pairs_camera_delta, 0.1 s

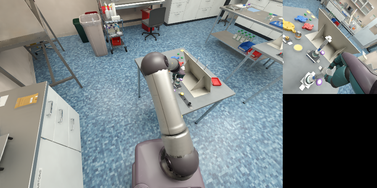R 287 -129 908, 0 60 80, 84 -44 33, 3, tips 16 33 124, 16 57 125, 7 45 63, -10 43 56, -22 42 51. Base. Camera 1748, 0 -60 -80

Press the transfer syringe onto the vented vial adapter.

position x=-1 y=+3 z=+0 rotation rx=-0.7 ry=-0.2 rz=+0.2 grip=-3 thumb thumb_x=+1 thumb_y=+15 thumb_z=-5 index index_x=+2 index_y=-13 index_z=-4 middle middle_x=+0 middle_y=+0 middle_z=+0 ring ring_x=+0 ring_y=+0 ring_z=+0 little little_x=+0 little_y=+0 little_z=+0 | base forward=+0 left=+0 turn_left=+0.0
